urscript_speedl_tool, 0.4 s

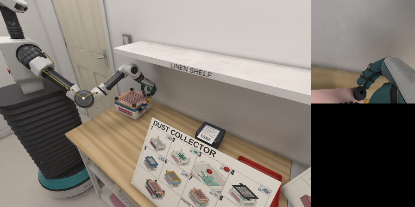R -56 533 924, 0 100 -2, 92 1 39, 31, tips 14 24 124, 23 70 125, 7 71 126, -10 40 59, -22 39 53. Base. Camera 647, -1 55 83, 100 1 0

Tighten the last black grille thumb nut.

speedl(in_tool([-0.003, 0.002, 0.002, 0.00, -0.01, -1.71]), a=5)
rq_move(199)
set_thumb([0.000, 0.012, 0.002])
set_index([0.000, -0.020, 0.002])
set_middle([0.000, -0.016, 0.000])
set_ring([0.001, -0.001, 0.012])
set_little([-0.001, 0.000, 0.010])
set_base([0.000, 0.000, 0.002])
